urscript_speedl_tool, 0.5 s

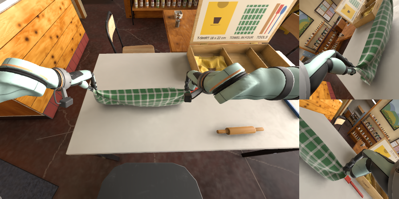R 149 355 276, -1 99 12, -11 -12 99, 0, tips 11 33 104, 17 36 103, 4 41 106. L -221 352 274, 0 99 13, -46 11 -88, 0, tips 13 -33 106, 18 -42 105, 3 -39 106. Base. Head 0 46. Camera 1281, 0 85 53, 100 0 0

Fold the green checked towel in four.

speedl(in_tool([0.006, -0.059, 0.043, 0.17, 0.00, 0.00]), a=5) # right
rq_move(255) # right
set_thumb([0.000, 0.000, 0.000]) # right
set_index([0.000, 0.000, 0.000]) # right
set_middle([0.000, 0.000, 0.000]) # right
speedl(in_tool([0.031, 0.057, 0.047, -0.16, 0.09, 0.00]), a=5) # left
rq_move(254) # left
set_thumb([0.000, 0.000, 0.000]) # left
set_index([0.000, 0.000, 0.000]) # left
set_middle([0.000, 0.000, 0.000]) # left
set_base([0.000, 0.000, 0.000])
set_head([0.00, 0.00])
